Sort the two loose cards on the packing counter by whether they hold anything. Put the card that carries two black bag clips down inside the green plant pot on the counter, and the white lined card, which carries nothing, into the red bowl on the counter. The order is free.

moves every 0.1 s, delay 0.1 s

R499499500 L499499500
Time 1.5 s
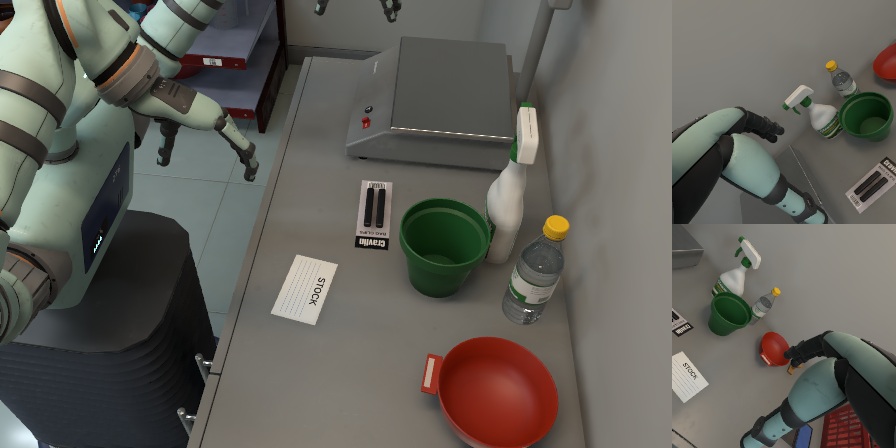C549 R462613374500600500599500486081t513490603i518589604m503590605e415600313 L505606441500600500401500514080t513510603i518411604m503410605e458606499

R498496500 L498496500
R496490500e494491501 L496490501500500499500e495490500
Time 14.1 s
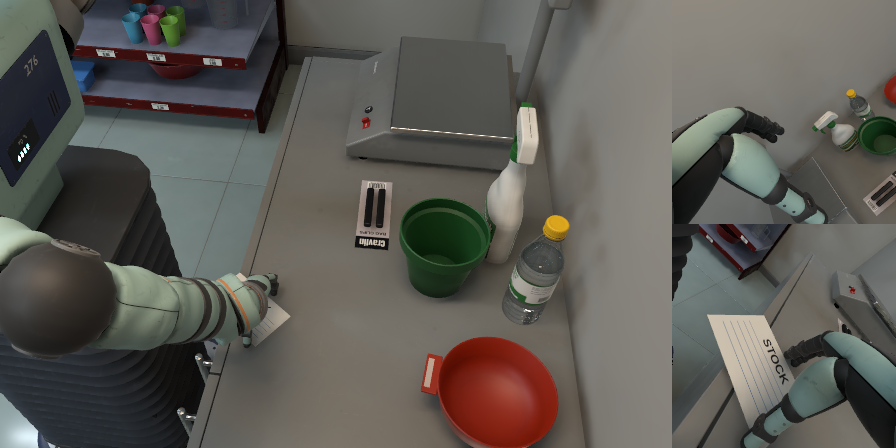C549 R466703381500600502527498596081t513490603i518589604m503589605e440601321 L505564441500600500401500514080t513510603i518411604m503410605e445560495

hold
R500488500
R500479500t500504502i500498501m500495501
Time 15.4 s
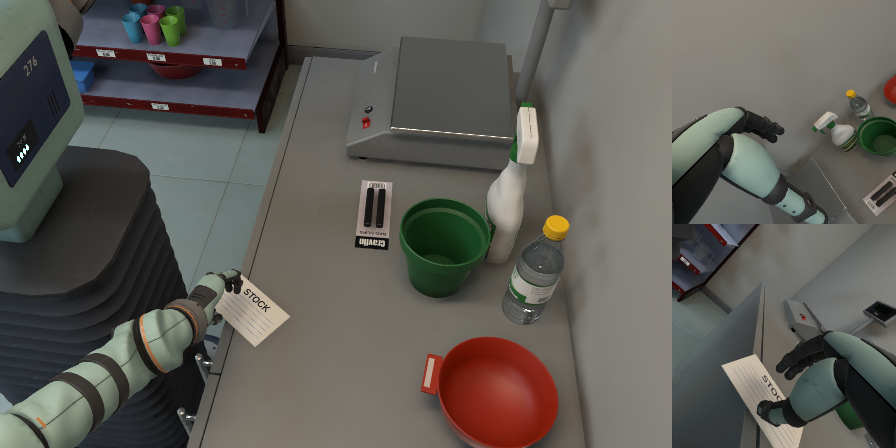C549 R453696381520592535538460583034t513518604i518564605m504566605e406629291 L505564440500600500401500514080t513510603i518411604m503410605e445560495

R481502501515507493500
R484507502515506493500
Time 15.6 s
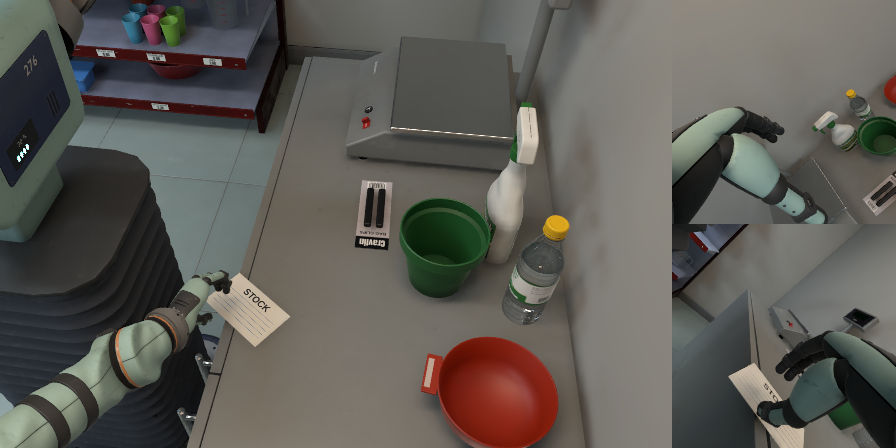C549 R449695382527586543540449576035t513517604i518564605m504565605e393639289 L505564440500600500401500514080t513510603i518411604m503410605e445560495

R489514503514506493500t500498500m500501500
R493519504513506494500
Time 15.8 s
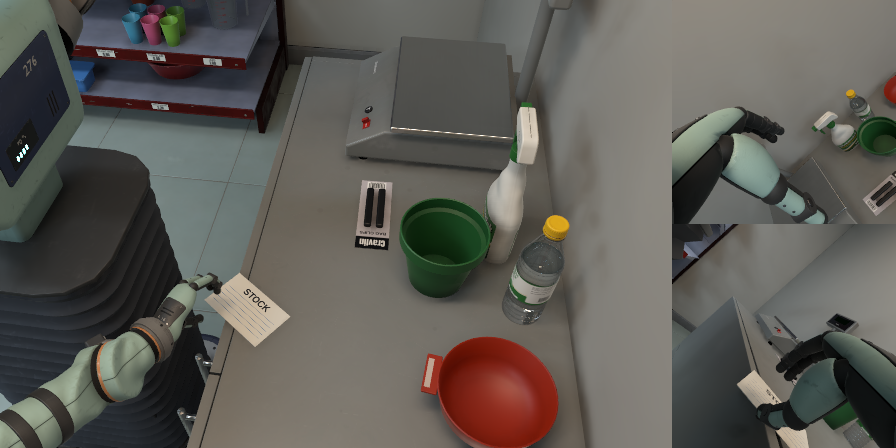C549 R445697382533579551540439568039t512514604i518566605m504565605e382648290 L505564440500600500401500514080t513510603i518411604m503410605e445560495

R496518504509505495500
R499514503506503497500
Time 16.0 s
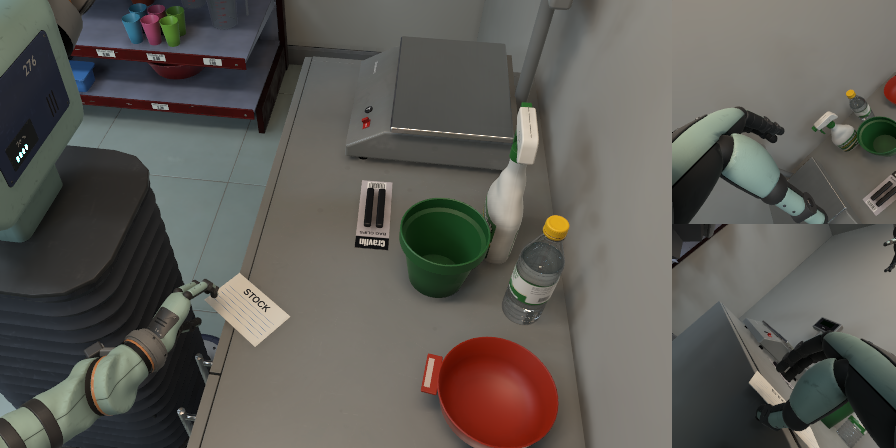C549 R444701383539572557540431560040t512513604i518566605m504566605e374657294 L505564440500600500401500514080t513510603i518411604m503410605e445560495

R500508502503502498500
hold
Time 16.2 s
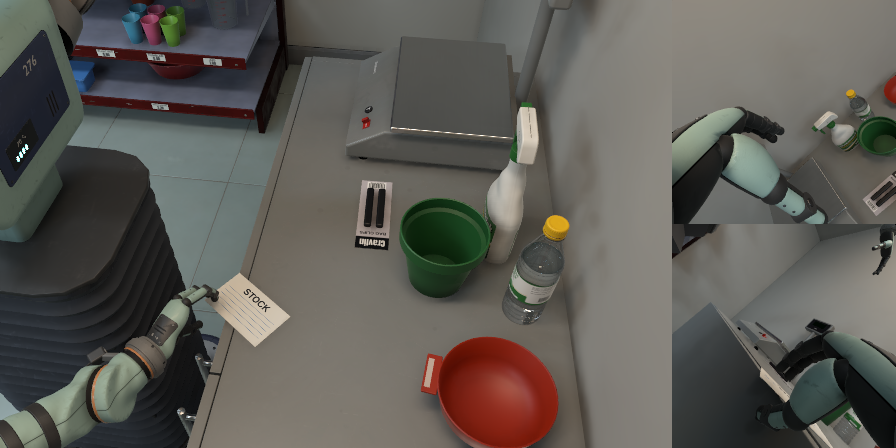C549 R444704383543568559540427556040t512513604i518566605m504566605e371661297 L505564440500600500401500514080t513510603i518411604m503410605e445560495

R499499501
hold
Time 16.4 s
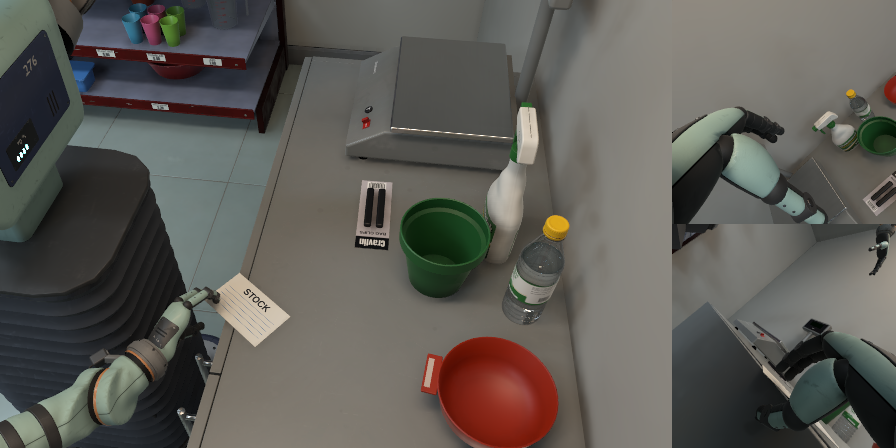C549 R444705383544567559540426555040t512513604i518566605m504566605e370662297 L505564440500600500401500514080t513510603i518411604m503410605e445560495

hold
hold
R499499501
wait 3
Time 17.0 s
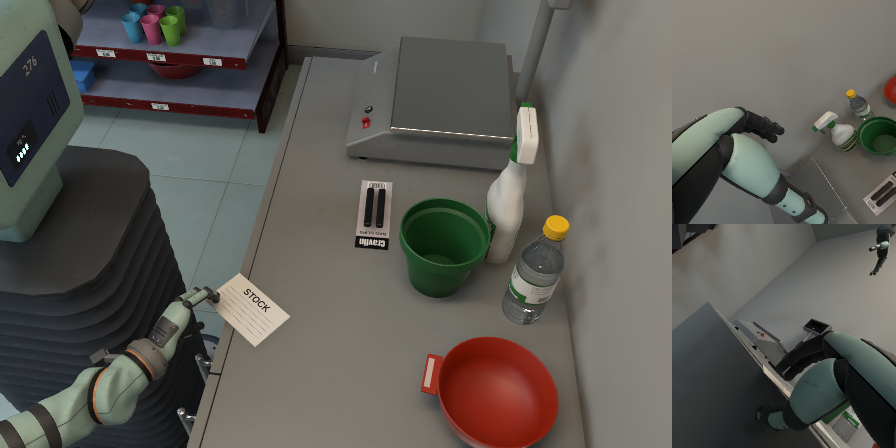C549 R444705383544568559540426555040t512513604i518566605m504566605e370662298 L505564440500600500401500514080t513510603i518411604m503410605e445560495

R504498507
R508498513
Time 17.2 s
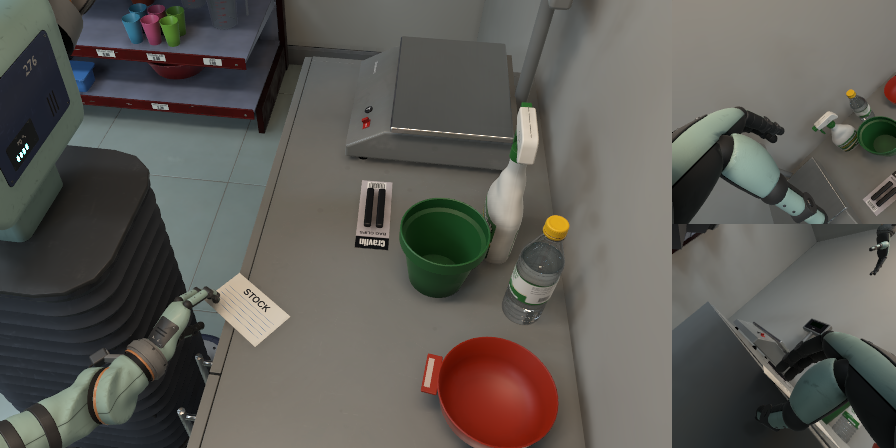C549 R444705384544568559540426555040t512513604i518566605m504566605e370662298 L505564440500600500401500514080t513510603i518411604m503410605e445560495

R509498513501500500500
R508497512
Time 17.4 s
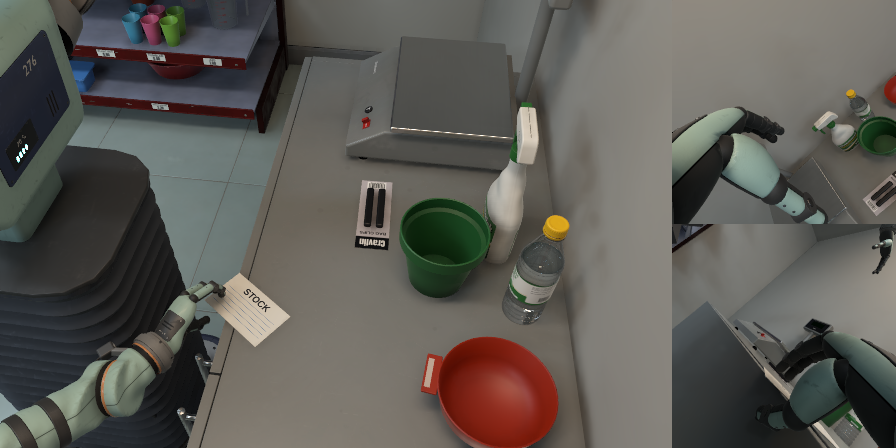C549 R447705387544567559540426554040t512513604i518566605m504566605e372664299 L505564440500600500401500514080t513510603i518411604m503410605e445560495

R504498507
hold
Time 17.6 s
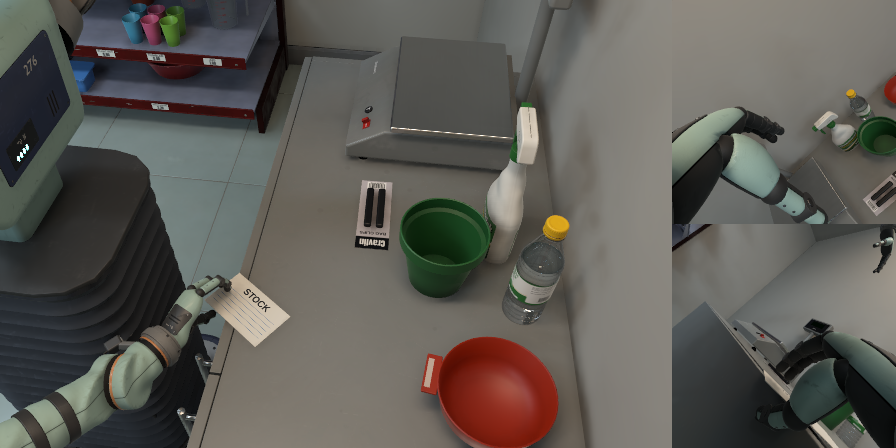C549 R449705389544567560540426554040t512513604i518566605m504566605e374666300 L505564440500600500401500514080t513510603i518411604m503410605e445560495

hold
Rt500503500i500497500m500498500
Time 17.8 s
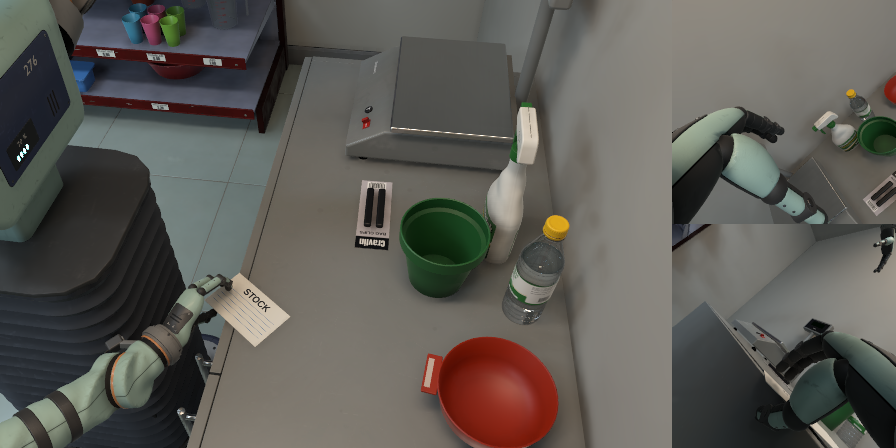C549 R449705389544567560540426554040t512513604i518566605m504566605e375666301 L505564440500600500401500514080t513510603i518411604m503410605e445560495

Rt500505500i500495500m500496500
Rm500496500
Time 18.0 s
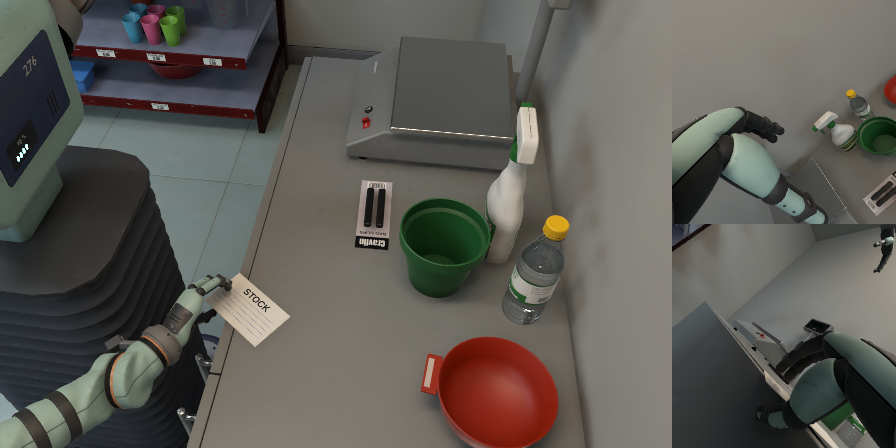C549 R449705389544567560540426554038t513514604i518564605m504565605e375666301 L505564440500600500401500514080t513510603i518411604m503410605e445560495

Rt500504500i500495500m500496500
Rt500504500i500496500m500496500
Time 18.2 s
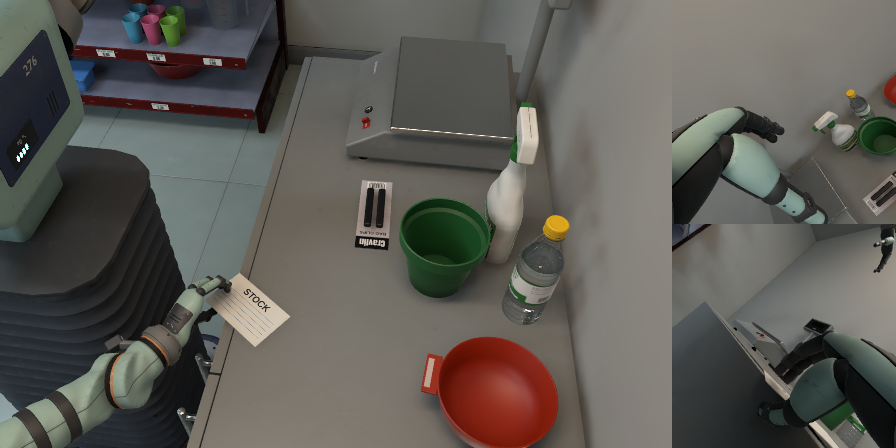C549 R449705389544567560540426554032t513517604i518561605m504562605e375666301 L505564440500600500401500514080t513510603i518411604m503410605e445560495

Ri500496500m500496500
Rt500504500i500496500m500496500
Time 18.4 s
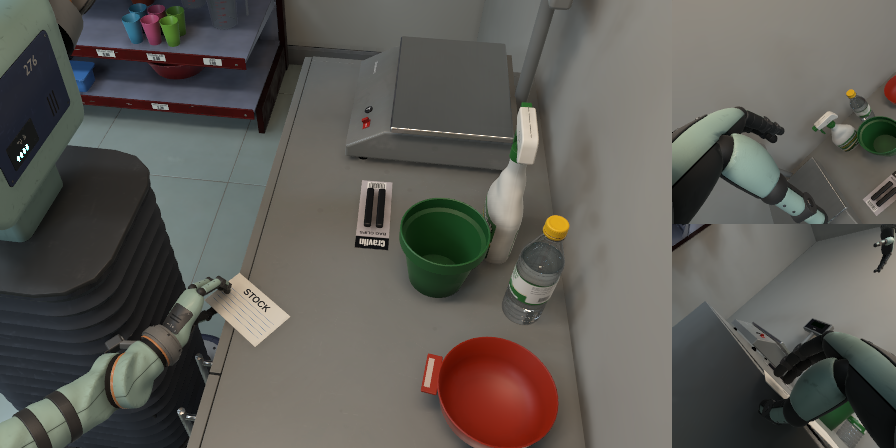C549 R449705389544567560540426554027t513519604i518558605m504560605e375666301 L505564440500600500401500514080t513510603i518411604m503410605e445560495

Rt500504500i500496500m500496500
Rt500504500i500496500m500496500
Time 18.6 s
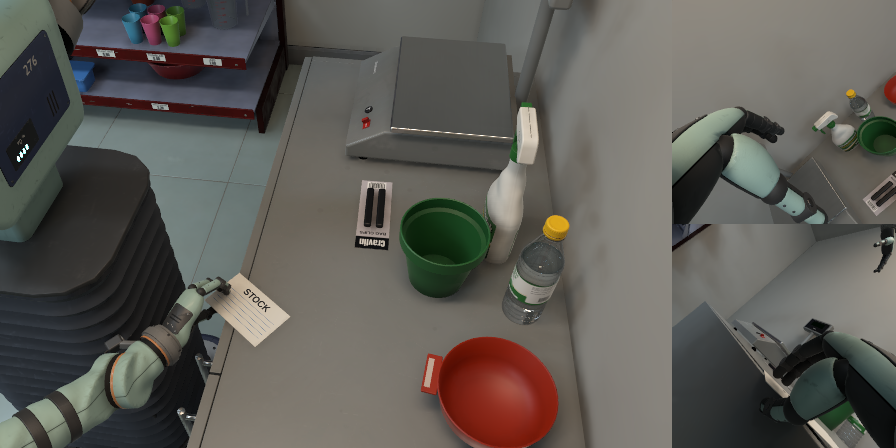C549 R449705389544567560540426554023t513521604i518556605m504557605e375666301 L505564440500600500401500514080t513510603i518411604m503410605e445560495

Rt500504500i500495500m500496500
Rt500504500i500495500m500496500
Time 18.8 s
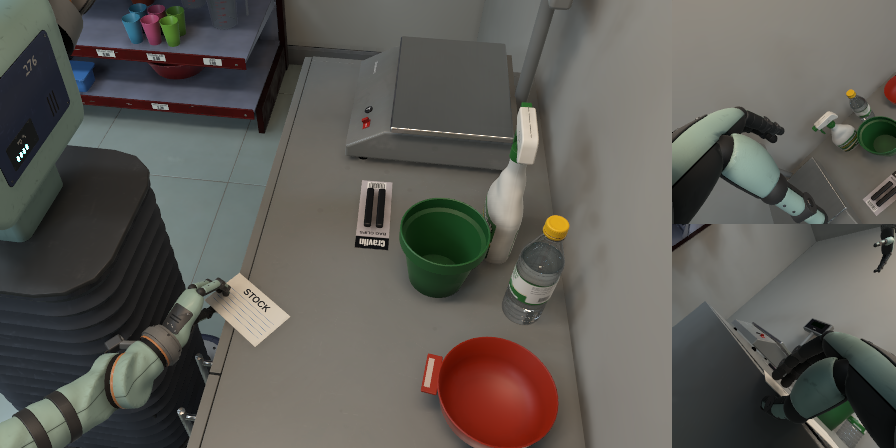C549 R449705389544567560540426554018t513523604i518554605m504555605e375666301 L505564440500600500401500514080t513510603i518411604m503410605e445560495

Rt500504500i500495500m500496500
Rt500504500i500495500m500496500
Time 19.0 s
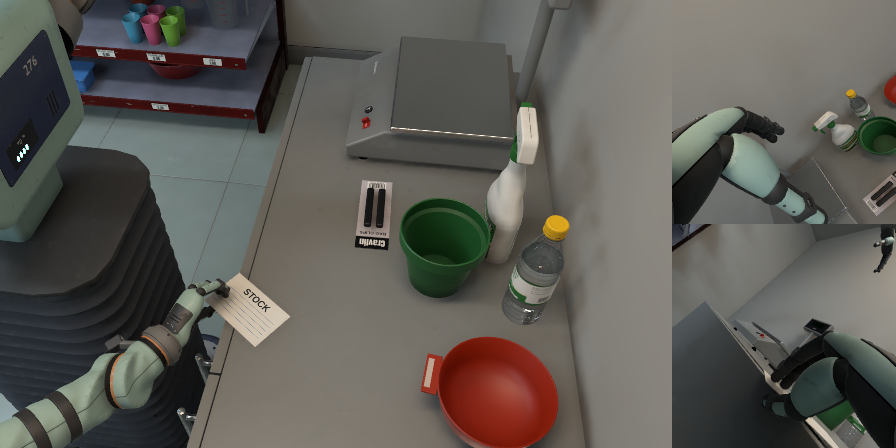C549 R449705389544567560540426554013t513526604i518550605m504553605e375666301 L505564440500600500401500514080t513510603i518411604m503410605e445560495

Rt500504500i500495500m500496500
Rt500504500i500495500m500496500
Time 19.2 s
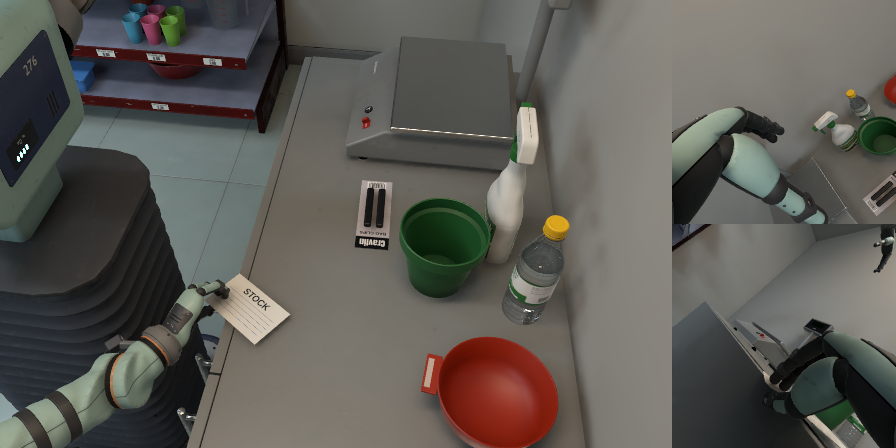C549 R449705389544567560540426554009t513528604i518548606m504550605e375666301 L505564440500600500401500514080t513510603i518411604m503410605e445560495

Rt500501500i500499500m499500500
Rt500505498i500497498m500499499
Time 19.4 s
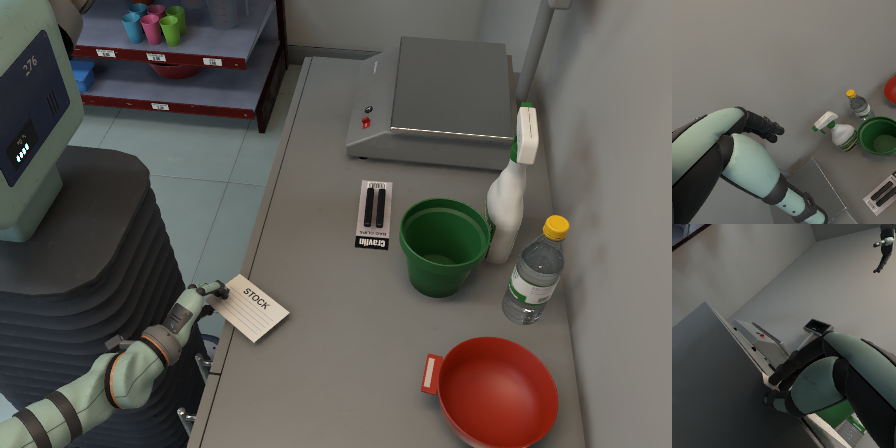C549 R449705389544567560540426554007t513528605i518546606m504550606e375666301 L505564440500600500401500514080t513510603i518411604m503410605e445560495

R499499501t501510496i499495497m500498498
Rt501511496i499493497m500496498
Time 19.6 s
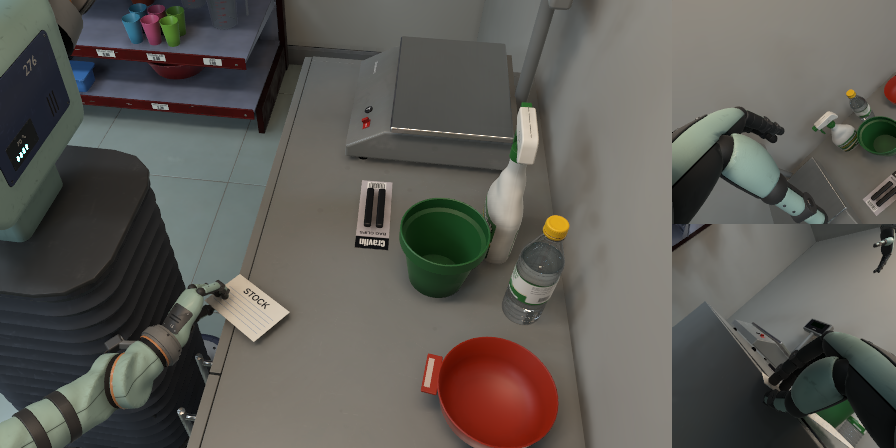C549 R449705389544567560540426554007t513529604i518546605m503550605e375666301 L505564440500600500401500514080t513510603i518411604m503410605e445560495

Rt501509497
hold
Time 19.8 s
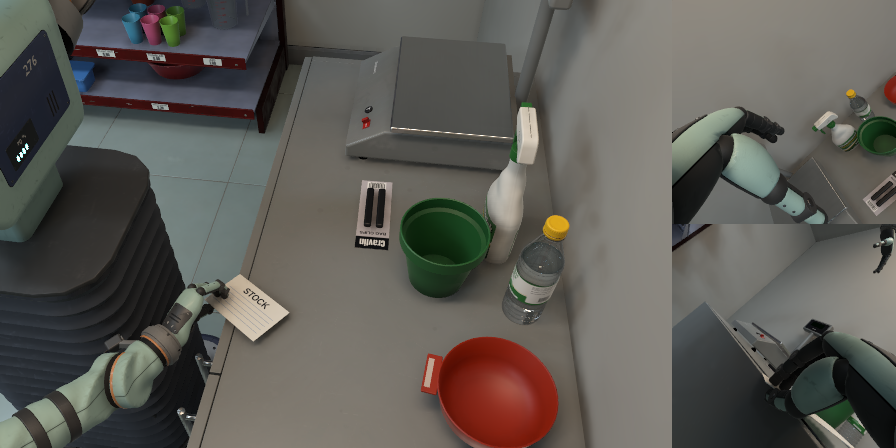C549 R448704389544567560539426554005t513531604i517546605m503550605e375666301 L505564440500600500401500514080t513510603i518411604m503410605e445560495

hold
R502487503
R504473506
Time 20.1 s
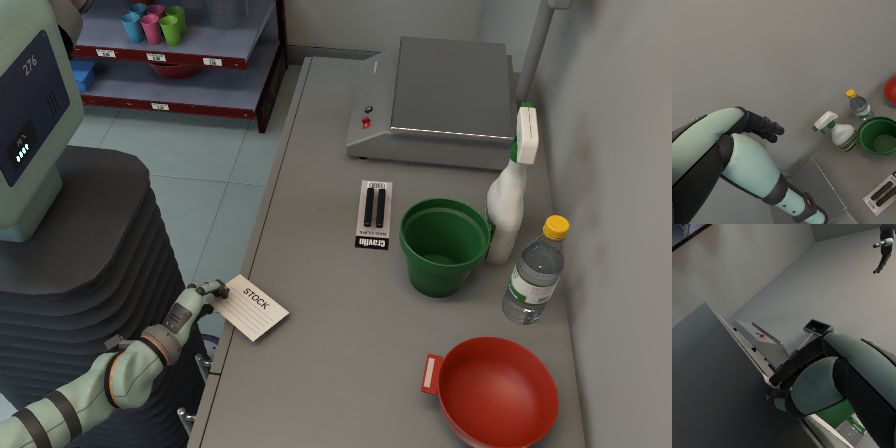C549 R448705389544567560539426554005t513531604i517546605m503550605e375666301 L505564441500600500401500514080t513510603i518411604m503410605e445560495

R506461510
R509453511i500494498
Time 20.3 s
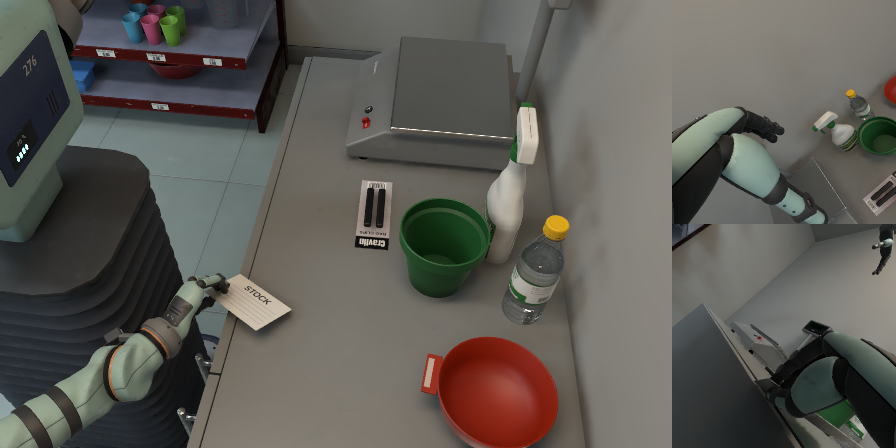C549 R450699390544567560540426554001t513533603i517545605m503547604e376665300 L505564440500600500401500514080t513510603i518411604m503410605e445560495

R516453508500501501500t500504499
R524459502500504501500
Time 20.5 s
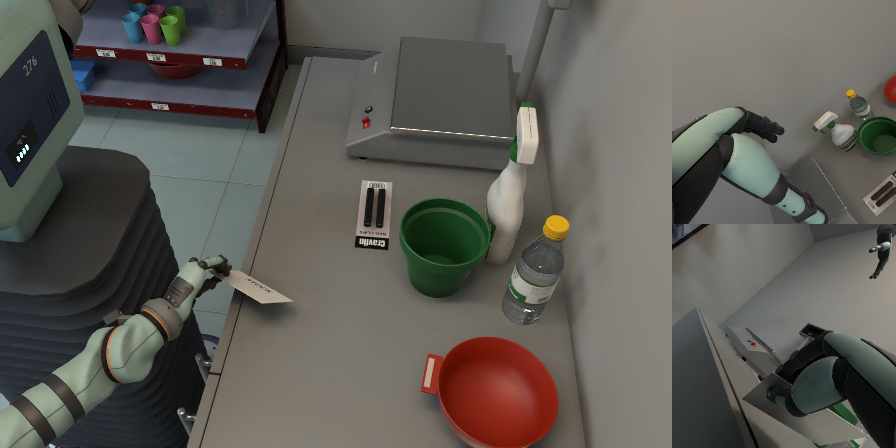C549 R452689393544567560540426554000t513534603i517545605m503547604e379663298 L505564440500600500401500514080t513510603i518411604m503410605e445560495

R535475492501507501500m500498500
R543489484501508502500t500505499i500494498
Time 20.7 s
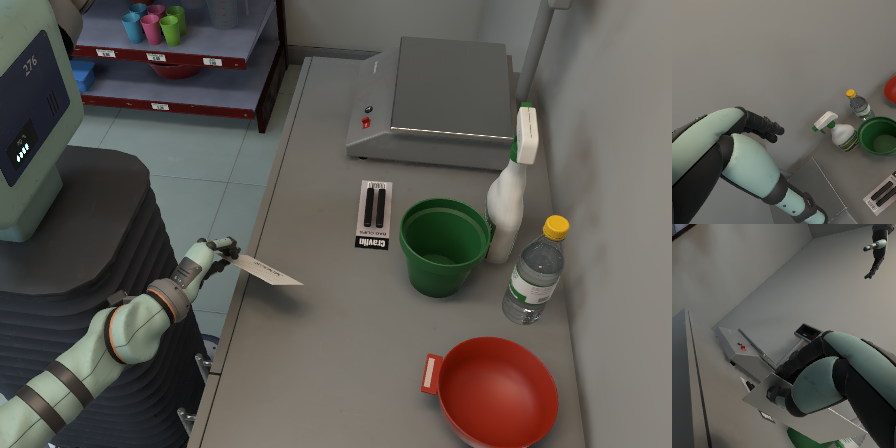C549 R457680393545568558542427553000t513533603i517544605m503547604e384661298 L505564440500600500401500514080t513510603i518411604m503410605e445560495

R547496481500509502500
R548498480500510502500
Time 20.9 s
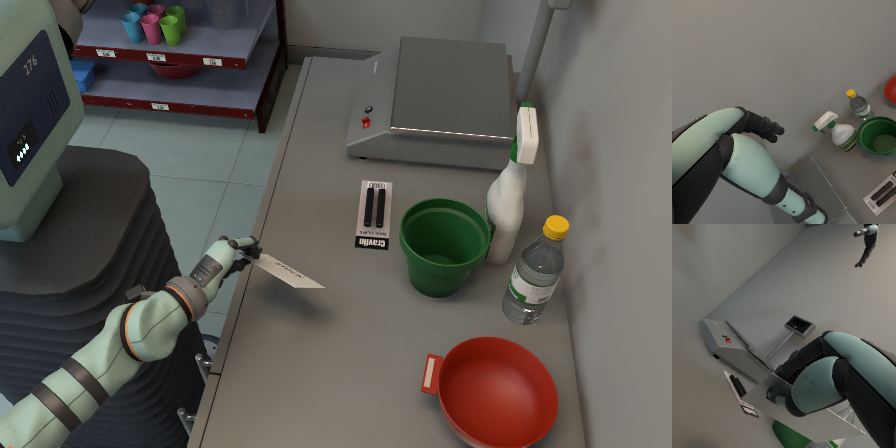C549 R467678389547568556547427550000t513533603i518544605m503547604e389659298 L505564441500600500401500514080t513510603i518411604m503410605e445560495

R547497479500510502500t501507498i499493498m501497499
R547497479500510502500
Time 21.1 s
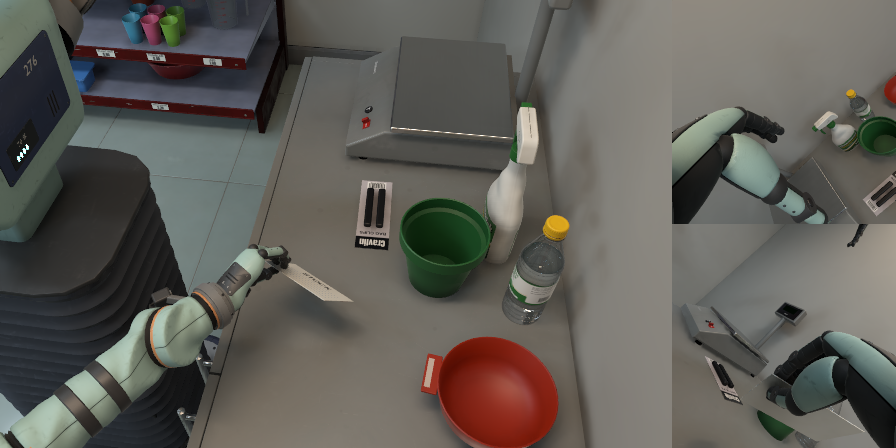C549 R478677385549569553551428546000t513533603i518544605m503547604e394659299 L505564440500600500401500514080t513510603i518411604m503410605e445560495

R547498480500510502500
R547498480499510502500
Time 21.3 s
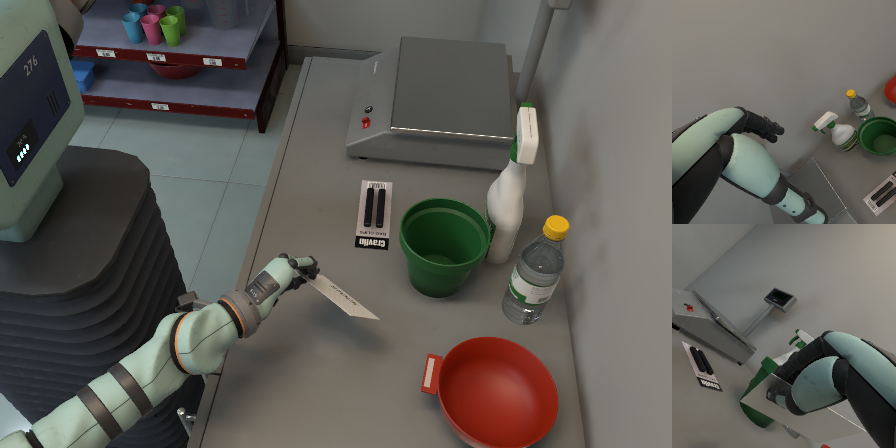C549 R489677380552570549556429542000t513533604i518543605m504546604e399657300 L505564440500600500401500514080t513510603i518411604m503410605e445560495

R548498479499511502500
R548498480500511502500
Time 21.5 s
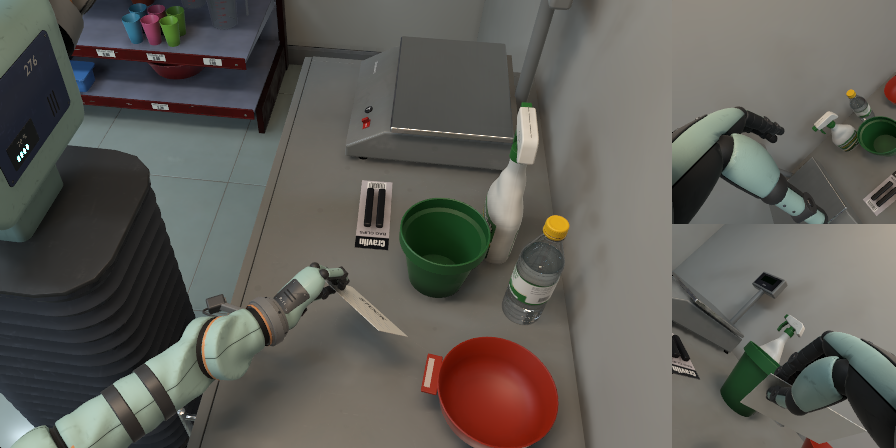C549 R500677375554571545560430539000t513533604i518543605m504546604e405656302 L505564440500600500401500514080t513510603i518411604m503410605e445560495

R547498480500510502500
R547498479499510503500
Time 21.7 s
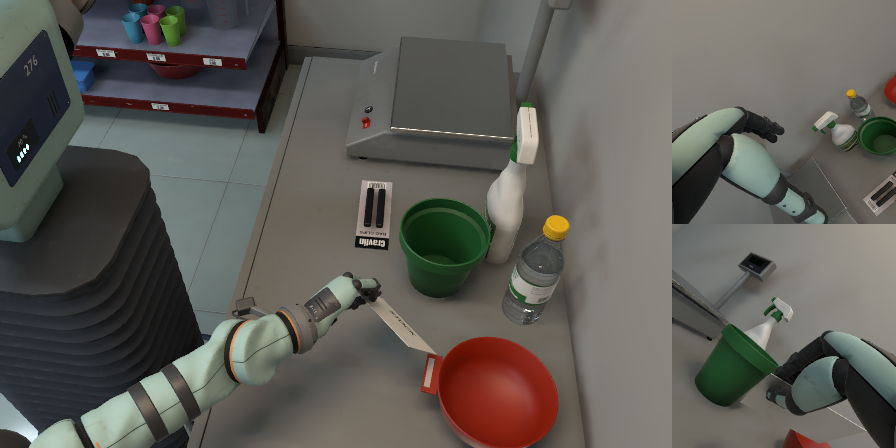C549 R511677370556572541564431533000t513533604i518543605m504546604e411654304 L505564440500600500401500514080t513510603i518411604m503410605e445560495

R547497479499510503500
R547498480499510502500
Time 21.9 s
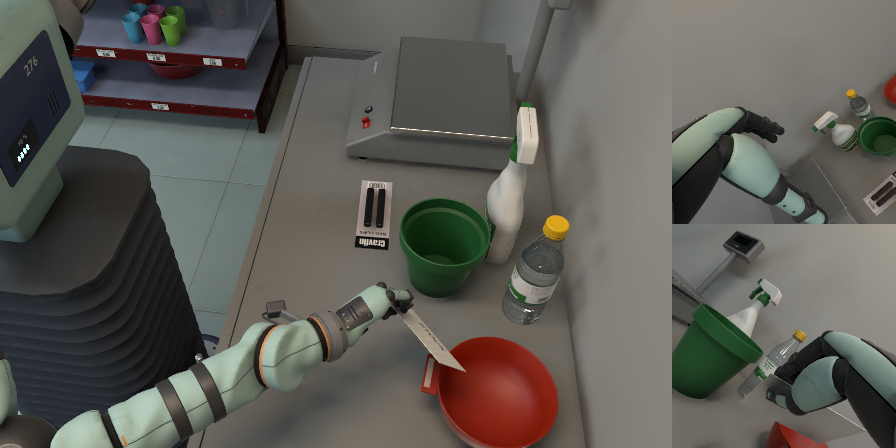C549 R521676365557573537568433529000t513533604i518543605m504546604e417651307 L505564440500600500401500514080t513510603i518411604m503410605e445560495

R544498481499510502500
R540498483500509502500
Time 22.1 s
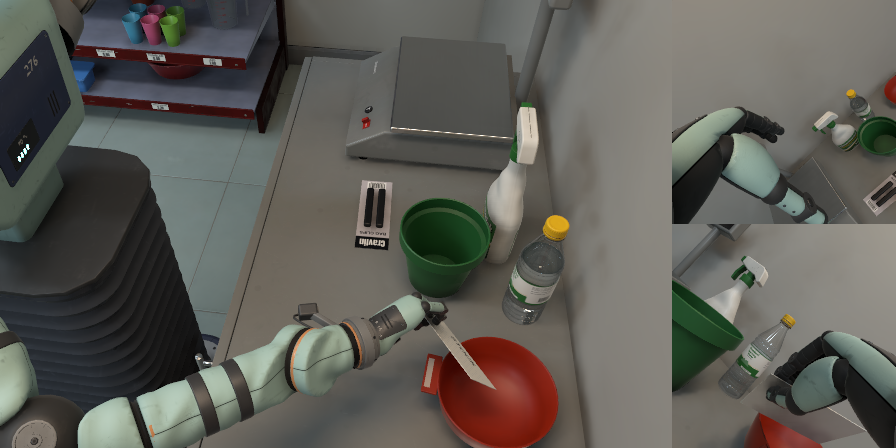C549 R532676361558575533571434524000t513533604i518543605m504546604e424647311 L505564440500600500401500514080t513510603i518411604m503410605e445560495

R531498487500507501500
R520498490499505501500t501508498i499492497m500497499
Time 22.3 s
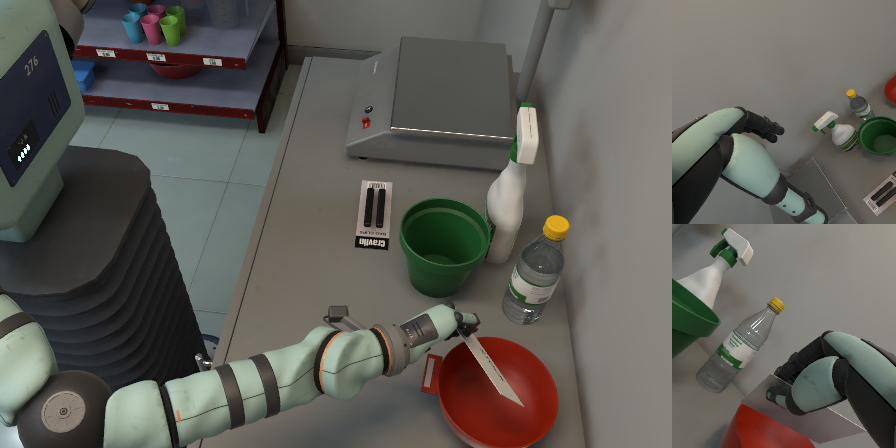C549 R542676357558575530574435519000t513533604i518543605m504546604e431643316 L505564440500600500401500514080t513510603i518411604m503410605e445560495

R509499495
R501498499
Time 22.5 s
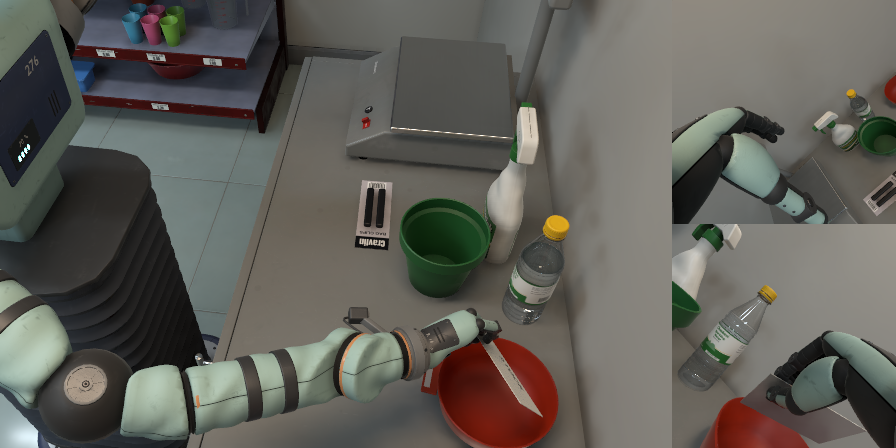C549 R547676354559576527575436516000t513533604i518543605m504546605e435640319 L505564441500600500401500514080t513510603i518411604m503410605e445560495

hold
hold
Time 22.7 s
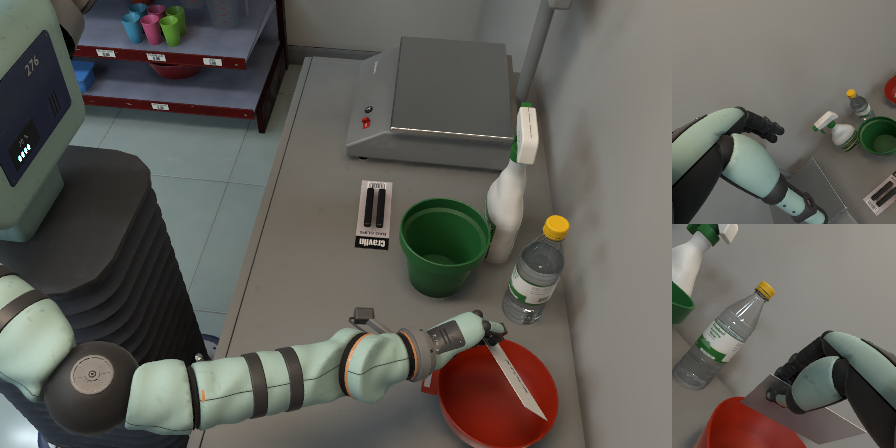C549 R548676354559576527575436516000t513533604i517543605m504546605e435639320 L505564441500600500401500514080t513510603i518411604m503410605e445560495

hold
hold
hold
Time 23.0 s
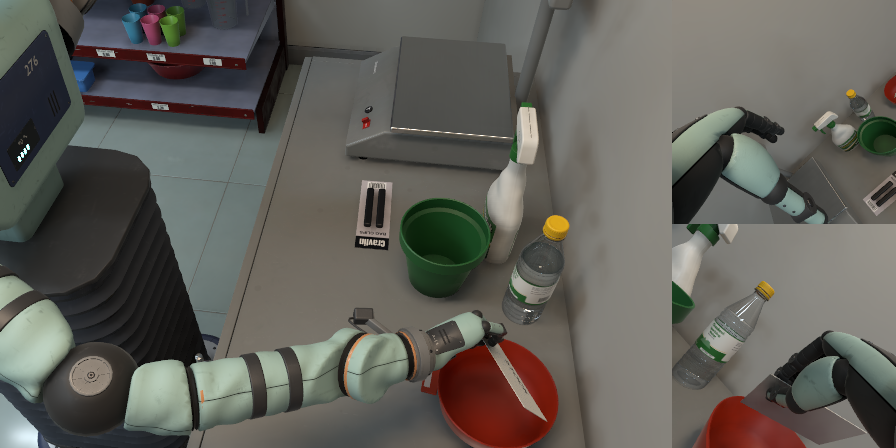C549 R547676354559576527575436516000t513533604i517543605m504546605e435639320 L505564441500600500401500514080t513510603i518411604m503410605e445560495

R497499500
hold
hold
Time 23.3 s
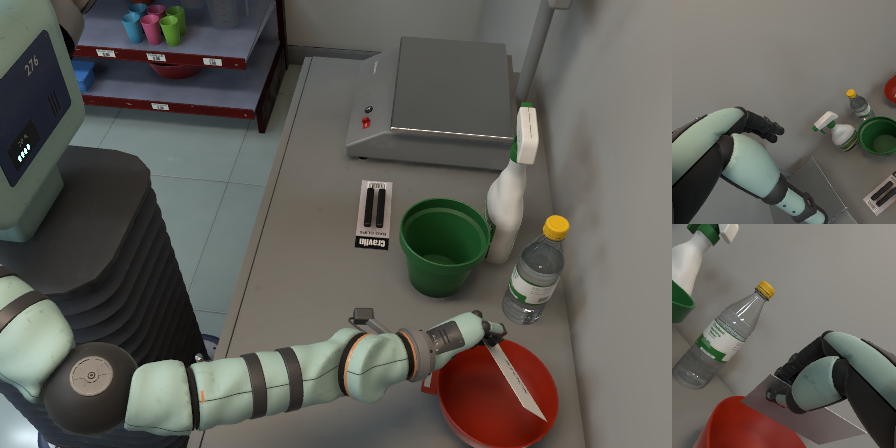C549 R547676354559576527575436516000t513533604i517543605m504546605e435640320 L505564441500600500401500514080t513510603i518411604m503410605e445560495

hold
R499497501503503501500
